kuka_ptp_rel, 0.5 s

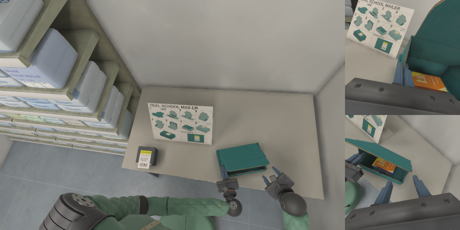R joints -7 43 -11 128 47 -62 -47, 593 -273 246, 51 44 -73, 86 -31 41, 54. L joints 3 4 -60 95 -73 -99 90, 532 -64 109, 76 61 -22, 63 -78 1, 2. Torso joints 938. Base. Camera 324 -118 1325, 27 36 -89, 50 -84 -19

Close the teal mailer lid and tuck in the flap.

R: PTP_REL {A1 18.79, A2 -4.17, A3 -16.91, A4 -2.08, A5 -3.99, A6 -23.07, A7 -19.56}
L: PTP_REL {A1 -0.05, A2 0.01, A3 -0.05, A4 -0.01, A5 -0.07, A6 -0.02, A7 0.08}
L: GRIP(0.0)
SET_torso({t1 0.8})
SET_base({forward -0.1, left 0.1, turn_left -0.06})
